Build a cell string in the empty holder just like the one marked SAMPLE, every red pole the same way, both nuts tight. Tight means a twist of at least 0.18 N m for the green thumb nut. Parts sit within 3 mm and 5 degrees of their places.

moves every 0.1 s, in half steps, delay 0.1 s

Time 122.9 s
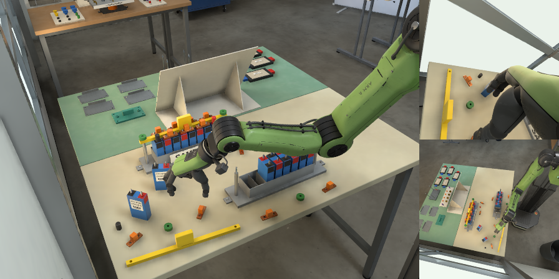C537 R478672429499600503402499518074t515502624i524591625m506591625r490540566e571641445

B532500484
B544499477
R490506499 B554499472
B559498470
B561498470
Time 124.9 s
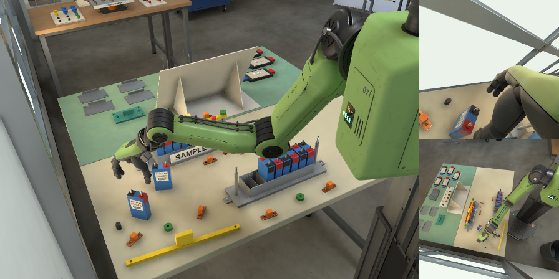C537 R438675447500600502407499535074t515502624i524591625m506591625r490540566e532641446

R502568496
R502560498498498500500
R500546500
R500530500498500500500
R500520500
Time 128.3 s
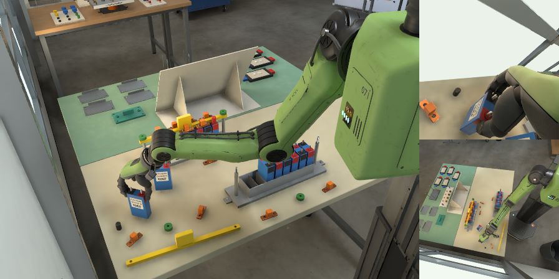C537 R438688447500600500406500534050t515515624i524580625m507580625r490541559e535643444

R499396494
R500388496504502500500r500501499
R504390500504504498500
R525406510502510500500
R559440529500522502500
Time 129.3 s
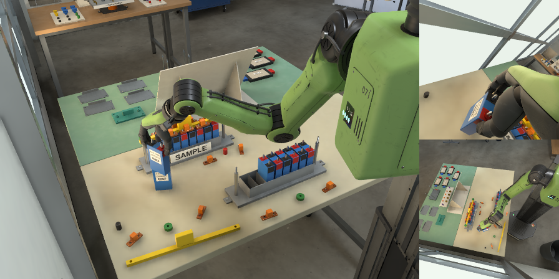C537 R459654457497600504420495560050t515515624i523580625m506580625r490542556e544639461

R601500545504536504500
R601500545504536504500
R599500545505538506500
R596500541507536505500
R592500540507534505500
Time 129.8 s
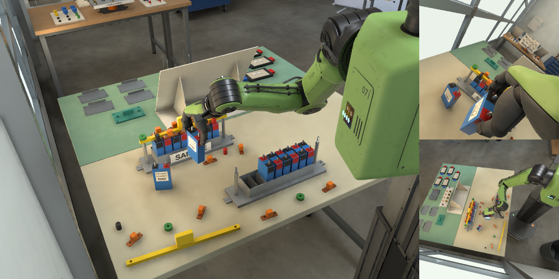C537 R485654470494599509445489583050t515515624i523580625m506580625r490542556e564629481

R581500533507530505500
R565500526506526503500
R544500518504518502500
R519500508
R504498502
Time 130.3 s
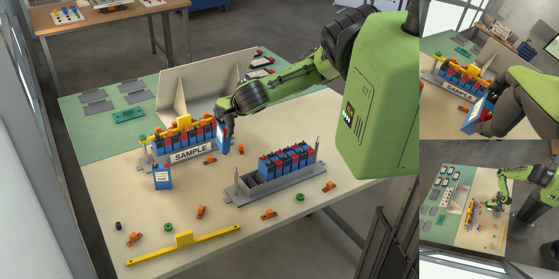C537 R504654478492598516467482593050t515515624i523580625m506580625r490542556e575614493

hold
hold
R500498498500500500500 B496500503
B486500510
B471499521
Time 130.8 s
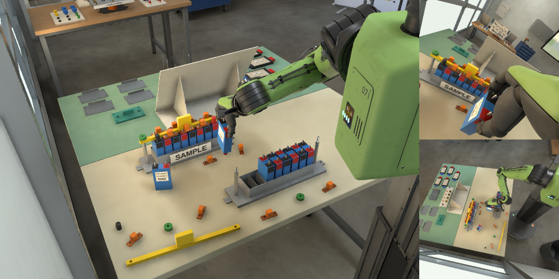C537 R505654478492598516468482593050t515515624i523580625m506580625r490542556e575614493

B457499531
B447498537
B443498540
B442498541
B447498537
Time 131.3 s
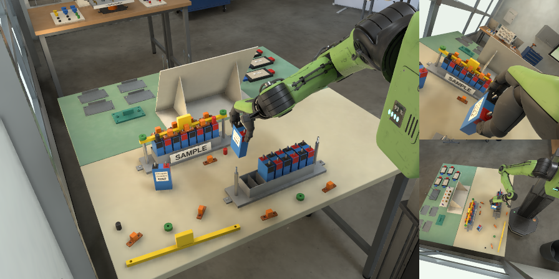C537 R518654472490598515457482589050t515515624i523580625m506580625r490542556e586614495

B456498531
B470499521
B485500509
hold
hold
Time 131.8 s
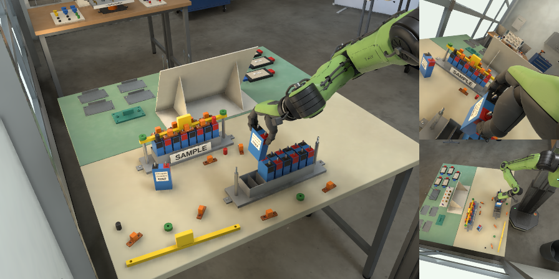C537 R530654468488598514449482584050t515515624i523580625m506580625r490542556e595614497

hold
hold
hold
hold
hold
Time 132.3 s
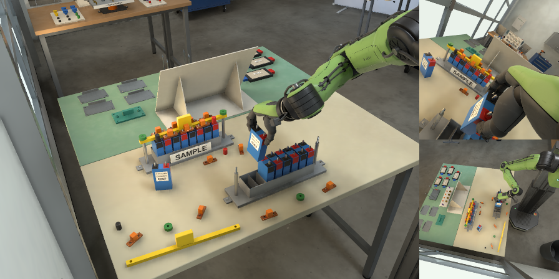C537 R529654468489598514449482584050t515515624i523580625m506580625r490542556e594614497

R498528504496506496500
R501560510491512493500
R503582514489514491500
R503588512489510491500
R501574510489506495500
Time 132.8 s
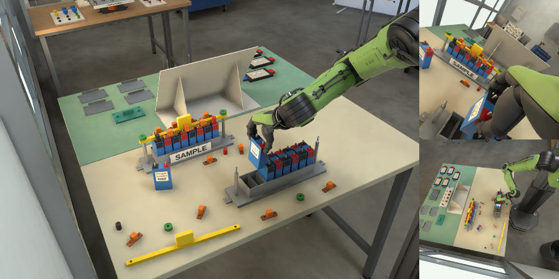C537 R529666469494599510454489588050t515515624i523580625m506580625r490542556e598619493

R501550506494502497500
R500522502
hold
hold
hold
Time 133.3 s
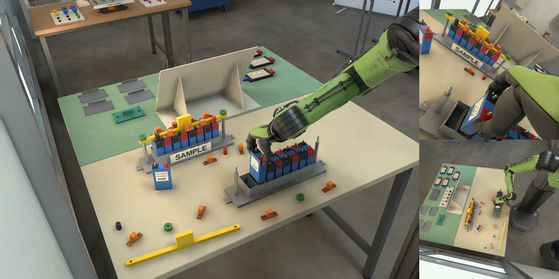C537 R529678471498600505456495590050t515515624i523580625m506580625r490542556e602623490

hold
hold
R502500498498500502500
R502502498
R502504498
R500506500
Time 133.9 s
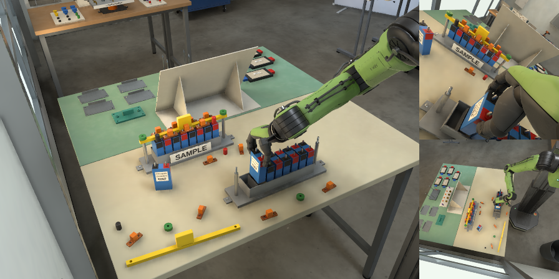C537 R530678471497600504456495590050t515515624i523580625m506580625r490542556e602623490

R500508500498500500500
R500508500
R500510500
R500510500498498498500
R500510500t501532492i499483498r500501500
